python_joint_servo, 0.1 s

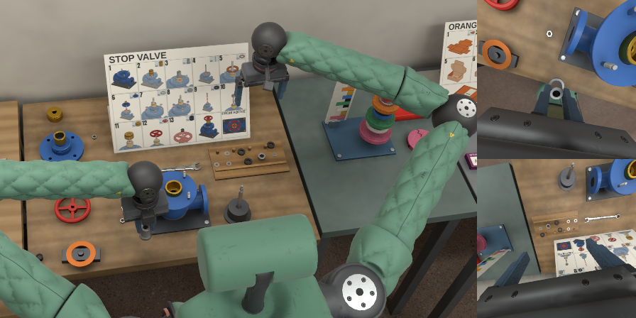R joints 108 53 -92 111 -75 98 -120, 701 -243 1072, 0 0 -100, 0 100 0, 110. L joints 111 46 -110 141 -85 76 -88, 478 120 902, 0 0 -100, 0 -100 0, 23. Torso joints 550. Base. Camera -459 309 2437, 56 -25 -79, -29 -95 10
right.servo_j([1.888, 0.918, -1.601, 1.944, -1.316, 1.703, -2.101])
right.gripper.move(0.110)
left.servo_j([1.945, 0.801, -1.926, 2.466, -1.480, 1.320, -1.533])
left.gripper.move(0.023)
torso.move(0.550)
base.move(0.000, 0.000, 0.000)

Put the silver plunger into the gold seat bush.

right.servo_j([1.888, 0.917, -1.601, 1.943, -1.316, 1.704, -2.102])
left.servo_j([2.009, 0.791, -1.866, 2.431, -1.360, 1.359, -1.569])
left.gripper.move(0.000)
